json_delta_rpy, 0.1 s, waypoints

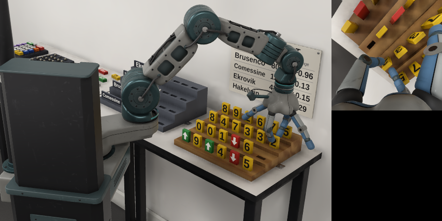R 287 -552 46, 3 5 -100, 82 -57 0, 22, tips 0 -20 158, 124 0 138, 0 20 158, -124 0 138. Base. Camera -1149 -449 764, 90 16 -41, 18 -98 1

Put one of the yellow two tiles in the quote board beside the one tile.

{"arm": {"position": {"x": 1.0, "y": 0.8, "z": -11.1}, "rotation": {"roll": -0.2, "pitch": 0.0, "yaw": 0.1}, "thumb": {"thumb_x": 0.0, "thumb_y": 0.3, "thumb_z": 0.2}, "index": {"index_x": 0.1, "index_y": 0.0, "index_z": -0.1}, "middle": {"middle_x": 0.0, "middle_y": 0.1, "middle_z": 0.0}, "ring": {"ring_x": 0.0, "ring_y": 0.0, "ring_z": -0.1}}}
